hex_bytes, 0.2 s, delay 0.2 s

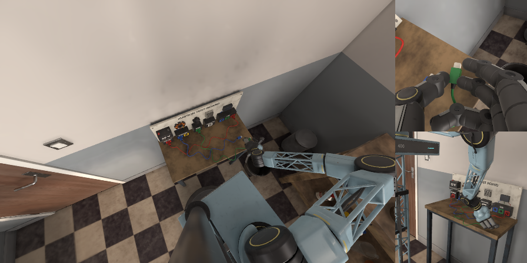R 416 1091 396, 15 74 66, 82 27 -50, 11, tips 0 -31 180, 30 10 178, 0 3 171, -30 -25 119. Base. Head 56 66. Camera 1132, 0 91 41, 100 0 0

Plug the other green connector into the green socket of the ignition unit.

88D68486A95774E5F7FFF800800800800800800800800800800800800800800800800800
